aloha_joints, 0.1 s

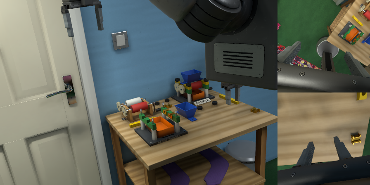R joints 75 59 -119 117 -54 -25 -24, 346 -384 81, 0 0 -100, -24 -97 0, 50. L joints 136 19 -129 88 -70 44 152, 556 226 518, 0 0 -100, 0 -100 0, 110. Torso joints 881. Base. Camera -236 743 611, 70 -63 -34, -70 -71 -12
[2.376, 0.324, -2.258, 1.540, -1.230, 0.764, 2.651, 1.00, 1.304, 1.028, -2.069, 2.039, -0.950, -0.433, -0.417, 0.45, 0.881, 0.000, 0.000, 0.000]

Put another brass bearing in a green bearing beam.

[2.376, 0.324, -2.258, 1.540, -1.230, 0.763, 2.651, 1.00, 1.243, 1.171, -2.089, 2.028, -0.847, -0.450, -0.624, 0.46, 0.881, 0.000, 0.000, 0.000]
